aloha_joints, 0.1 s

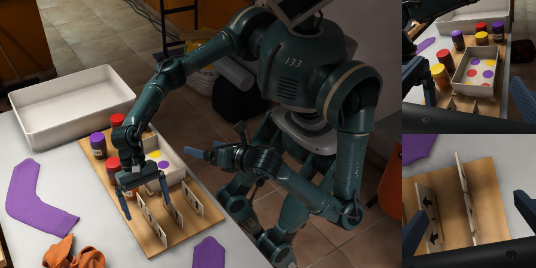R joints 77 4 -80 45 -82 68 -54, 593 54 98, 1 49 -87, 100 -1 0, 110. L joints 16 26 -11 128 -102 69 -54, 411 58 236, 32 -90 -29, -90 -18 -41, 110. Torso joints 394. Base. Camera 852 754 993, -40 -64 -65, -85 53 0
[0.277, 0.450, -0.189, 2.228, -1.782, 1.207, -0.942, 1.00, 1.336, 0.065, -1.394, 0.791, -1.438, 1.189, -0.945, 1.00, 0.394, 0.000, 0.000, 0.000]

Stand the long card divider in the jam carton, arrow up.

[0.277, 0.450, -0.189, 2.228, -1.783, 1.207, -0.941, 1.00, 1.306, 0.072, -1.395, 0.797, -1.439, 1.167, -0.966, 0.64, 0.394, 0.000, 0.000, 0.000]
